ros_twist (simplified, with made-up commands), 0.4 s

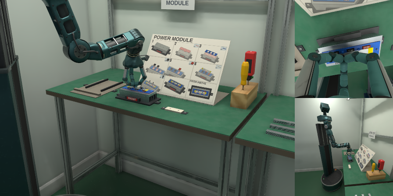R 417 170 864, 1 -4 -100, 2 -100 4, 3, tips 0 -10 136, 9 5 137, -9 5 137. Base. Camera 159 -1182 1303, 22 91 -34, 97 -24 -1

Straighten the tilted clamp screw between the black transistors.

twist: {linear: {x: 0.001, y: -0.002, z: -0.001}, angular: {x: 0.09, y: 0.02, z: 0.05}}
gripper: {position: 0.000}
thumb: {thumb_x: 0.000, thumb_y: 0.000, thumb_z: 0.000}
index: {index_x: 0.000, index_y: 0.000, index_z: 0.000}
middle: {middle_x: 0.000, middle_y: 0.000, middle_z: 0.000}
cmd_vel: {linear: {x: 0.000, y: 0.000}, angular: {z: 0.000}}
